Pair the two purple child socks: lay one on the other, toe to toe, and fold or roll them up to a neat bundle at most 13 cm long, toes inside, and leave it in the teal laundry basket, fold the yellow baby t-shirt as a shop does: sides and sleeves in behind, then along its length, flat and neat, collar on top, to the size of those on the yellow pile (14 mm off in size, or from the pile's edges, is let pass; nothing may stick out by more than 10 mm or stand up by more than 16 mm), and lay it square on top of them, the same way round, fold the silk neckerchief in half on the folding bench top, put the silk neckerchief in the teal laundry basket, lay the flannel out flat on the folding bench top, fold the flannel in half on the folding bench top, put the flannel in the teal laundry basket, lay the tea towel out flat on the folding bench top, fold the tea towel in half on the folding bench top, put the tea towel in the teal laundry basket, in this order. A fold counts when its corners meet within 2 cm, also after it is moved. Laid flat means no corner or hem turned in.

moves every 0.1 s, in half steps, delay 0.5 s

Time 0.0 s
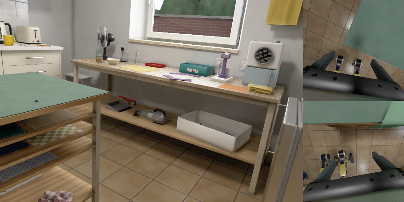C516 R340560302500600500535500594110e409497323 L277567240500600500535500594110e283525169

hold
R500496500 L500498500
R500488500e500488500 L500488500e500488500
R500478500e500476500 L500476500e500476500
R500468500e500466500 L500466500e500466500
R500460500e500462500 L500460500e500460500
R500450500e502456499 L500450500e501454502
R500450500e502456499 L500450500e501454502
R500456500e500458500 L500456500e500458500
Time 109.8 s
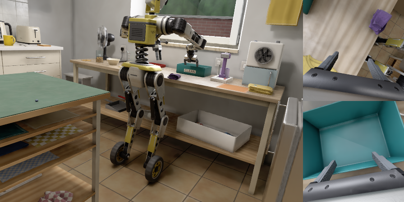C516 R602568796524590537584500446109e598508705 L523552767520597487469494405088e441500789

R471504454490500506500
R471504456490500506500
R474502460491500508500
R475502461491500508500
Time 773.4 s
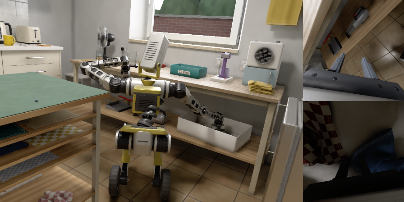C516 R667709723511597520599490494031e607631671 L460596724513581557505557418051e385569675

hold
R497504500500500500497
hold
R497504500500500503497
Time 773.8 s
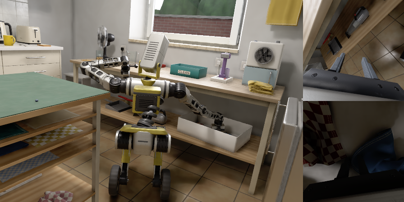C516 R667710723512597519599489494025e607632671 L460596724513581557505557418051e385569675

hold
R497504500500500500497
hold
R496504498498500501497
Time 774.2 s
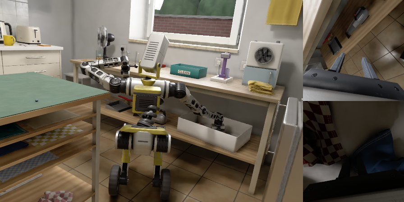C516 R667709723513597520599488494019e606632671 L460596724513581557505557418051e385569675

R496504498500500503500
R497504500500500503497
hold
R499504498500500500497
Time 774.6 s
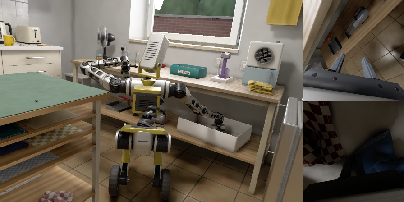C516 R667709723513597520599488494014e606632671 L460596724513581557505557418051e385569675

hold
hold
hold
hold
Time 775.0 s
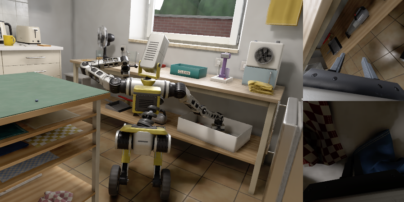C516 R667709723512597519599489494007e607631671 L460596724513581557505557418051e385569675

R496506498498500501507
hold
R499506498500500500490
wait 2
R496506498
hold
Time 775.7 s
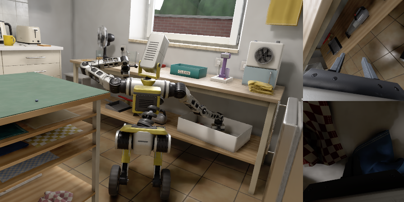C516 R667709723512597519599489494004e607632671 L460596724513581557505557418051e385569675

hold
R497494497500496500500
R497482497500492497500
R499468496502488493500
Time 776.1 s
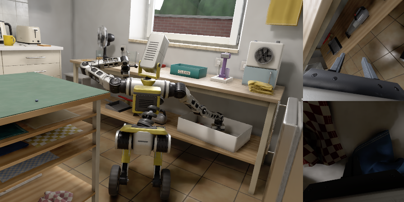C516 R667709723513597520599488494003e606632671 L460596724513581557505557418051e385569675

R498456494504486492500
R498450491505484488500
R498446491505480485500
R497444490504478483500e485528463
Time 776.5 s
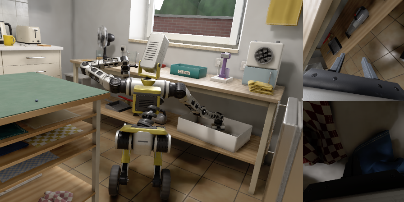C516 R667708723513597520599487497003e605635668 L460596724513581557505557418051e385569675

R495444491506478482500
R494448490507478478500
R491450487508478475500
R490454485508478472500
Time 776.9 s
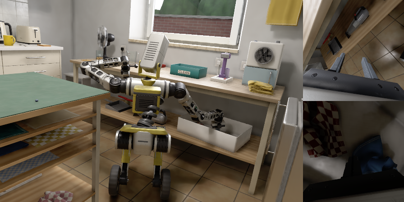C516 R667695721520594526597477510003e602643660 L460596724513581557505557418051e385569675

R491456484509476471500
R489458483509476471500
R489458481508478469500
R486460478508480469500
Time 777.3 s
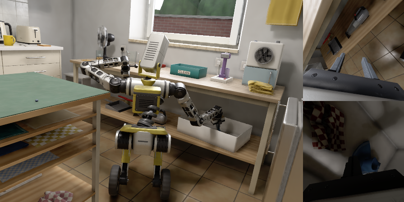C516 R665684718531589535588460524003e598649650 L460596724513581557505557418051e385569675

R484462472507480471500
R479464466504480473500
R475468458502480477500
R470472452502482480500e470502434
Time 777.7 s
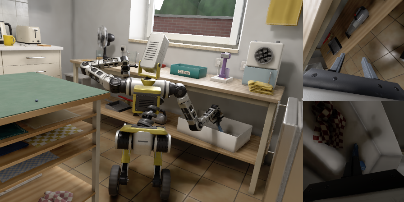C516 R662675714543578546572440535003e595653638 L460596724513581557505557418051e385569675

R467474449500486482500
R466482445498490486500
R466488442498492491500
R462498440
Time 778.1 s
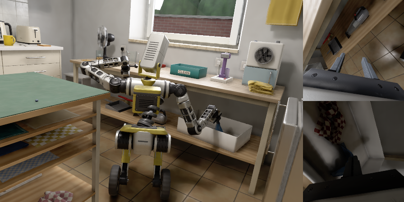C516 R658668707549569554556428541003e590654623 L460596724513581557505557418051e385569675

R461504439
R461510436497500503500e445488447
R460512434494500502500
R458516436493500504500
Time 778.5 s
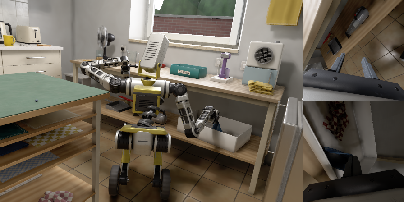C516 R651664695551564558544423546003e582653609 L460596724513581557505557418051e385569675

R457518434491500505500e458462436
R455524428488500508500e471440422
R452530422485502510500e466436426
R451536421483502511500e453450448
